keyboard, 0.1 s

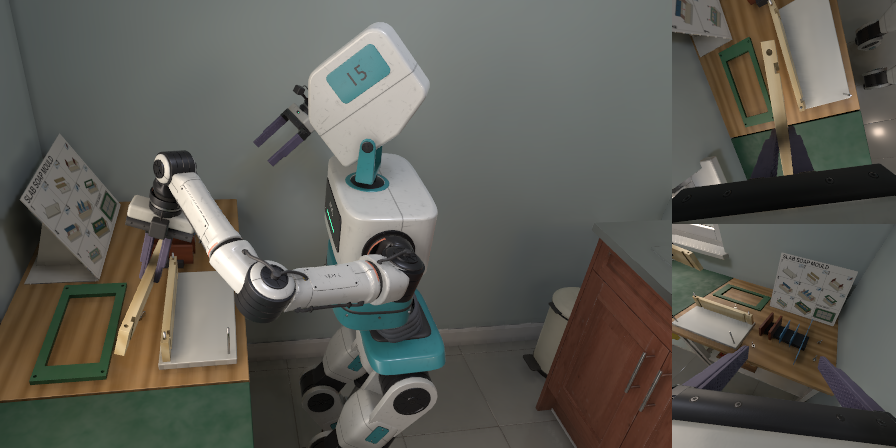R -161 720 1575, -70 64 -31, -41 0 91, 128. L -333 731 953, -26 97 -1, 97 26 2, 18. Base. Camera 1004, 4 52 85, 100 -7 0

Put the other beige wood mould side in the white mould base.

L> d8 r4 w4 q5 x18
